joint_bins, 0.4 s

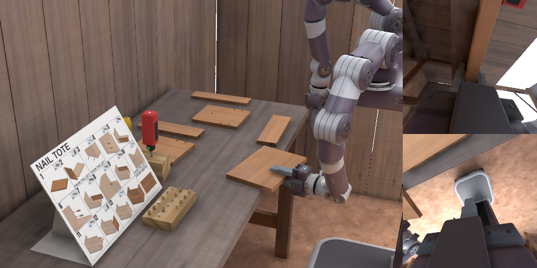R joints -36 46 29 119 0 -14 49, 259 -41 823, 1 1 -100, -21 -98 -1, 0. L joints 72 104 28 77 -85 -91 62, 326 286 768, 97 -22 -2, 3 0 100, 25. Torso joints 775. Base. Camera -45 1879 1663, 34 -84 -42, -93 -37 0

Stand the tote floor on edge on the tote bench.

128 128 128 128 128 128 128 0 128 129 128 127 127 127 128 0 128 128 128 128
